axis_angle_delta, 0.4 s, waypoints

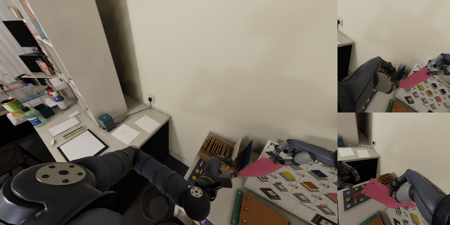R 499 -205 342, -11 34 -93, 85 53 9, 0, tips 15 41 124, 24 52 126, 7 52 125, -10 42 56, -22 42 51. L 417 -81 294, 50 -76 -41, -83 -55 1, 16, tips 15 -31 124, 23 -62 125, 7 -63 126, -10 -40 66, -21 -39 60. Base. Camera 125 41 740, 67 37 -64, 48 -88 0

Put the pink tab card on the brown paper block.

right position: 0.0 0.0 0.0; rotation: -0.36 0.55 0.76 0.2; thumb: 0.2 1.8 -0.8; index: -0.2 -0.9 -0.4; middle: -0.1 -0.8 -0.5; ring: 0.0 0.0 0.0; little: 0.1 -0.1 0.1
left position: 0.6 -1.3 -0.6; rotation: 0.35 -0.58 0.74 0.7; gripper: 1.6; thumb: 0.0 0.0 0.0; index: 0.0 0.0 0.0; middle: 0.0 0.0 0.0; ring: 0.0 0.0 0.0; little: 0.0 0.0 0.0
base: 0.0 0.0 0.0
